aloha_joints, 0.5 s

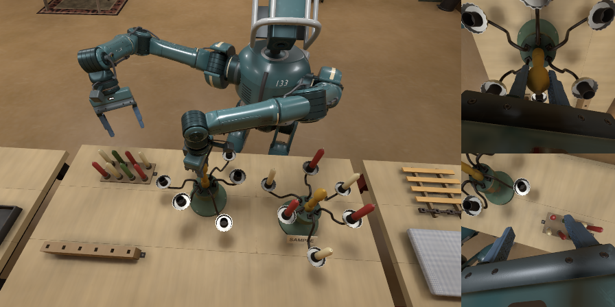R joints 134 67 -113 90 -63 85 -23, 485 -356 313, 30 31 -90, 72 -70 0, 85. L joints 121 -9 -114 55 -49 86 151, 496 -81 247, 1 0 -100, 100 8 1, 31. Torso joints 337. Base. Camera 781 126 846, -52 -20 -83, -38 93 1
[2.105, -0.162, -1.989, 0.956, -0.858, 1.507, 2.629, 0.28, 2.345, 1.174, -1.975, 1.568, -1.106, 1.484, -0.397, 0.77, 0.337, 0.000, 0.000, 0.000]

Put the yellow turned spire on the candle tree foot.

[2.081, -0.147, -1.944, 0.965, -0.907, 1.520, 2.334, 0.00, 2.346, 1.173, -1.974, 1.569, -1.106, 1.485, -0.396, 0.77, 0.337, 0.000, 0.000, 0.000]
